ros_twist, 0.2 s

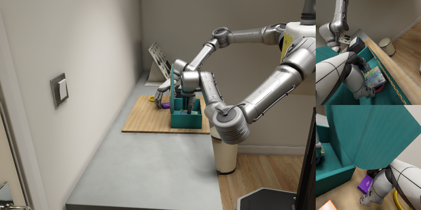R 695 -44 882, -9 14 -99, 73 68 3, 73, tips 11 7 134, 24 96 136, 7 96 136, -11 96 131. L 541 85 905, 7 -1 -100, -19 98 -2, 51, tips 13 -14 134, 25 -81 136, 7 -82 135, -11 -82 132. Base. Camera 311 1299 1449, 29 -88 -38, -95 -30 -3

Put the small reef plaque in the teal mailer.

right_twist: {linear: {x: 0.002, y: -0.004, z: 0.005}, angular: {x: 0.00, y: 0.00, z: 0.00}}
right_gripper: {position: 0.073}
right_thumb: {thumb_x: 0.000, thumb_y: 0.000, thumb_z: 0.000}
right_index: {index_x: 0.000, index_y: 0.000, index_z: 0.000}
right_middle: {middle_x: 0.000, middle_y: 0.000, middle_z: 0.000}
right_ring: {ring_x: 0.000, ring_y: 0.000, ring_z: 0.000}
left_twist: {linear: {x: 0.004, y: -0.003, z: -0.001}, angular: {x: 0.00, y: 0.00, z: 0.00}}
left_gripper: {position: 0.036}
left_thumb: {thumb_x: 0.000, thumb_y: 0.000, thumb_z: 0.000}
left_index: {index_x: 0.000, index_y: 0.000, index_z: 0.000}
left_middle: {middle_x: 0.000, middle_y: 0.000, middle_z: 0.000}
left_ring: {ring_x: 0.000, ring_y: 0.000, ring_z: 0.000}
cmd_vel: {linear: {x: 0.000, y: 0.000}, angular: {z: 0.00}}
